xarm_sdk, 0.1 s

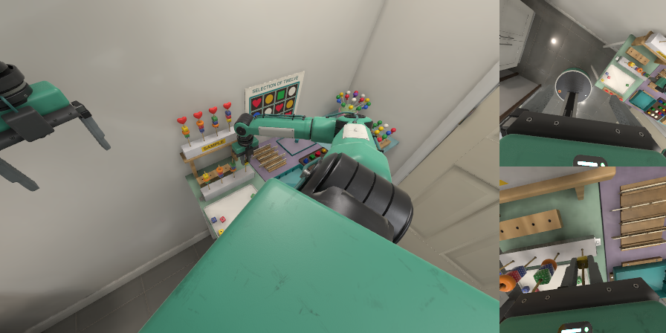R 477 -542 120, 0 0 -100, -36 -93 0, 20. L 498 -58 526, 0 0 -100, 0 -100 0, 110. Camera 101 -66 775, 39 -53 -75, -80 -59 0
right.set_servo_cartesian([476.9, -541.9, 119.9, 180.0, -0.3, -21.0])
right.set_gripper_position(153)
left.set_servo_cartesian([498.1, -58.1, 526.1, -179.9, 0.2, 0.0])
left.set_gripper_position(850)

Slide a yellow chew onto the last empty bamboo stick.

right.set_servo_cartesian([476.2, -541.7, 116.3, 179.9, -0.3, -21.0])
right.set_gripper_position(138)
left.set_servo_cartesian([497.9, -58.0, 526.4, -179.9, 0.1, 0.0])
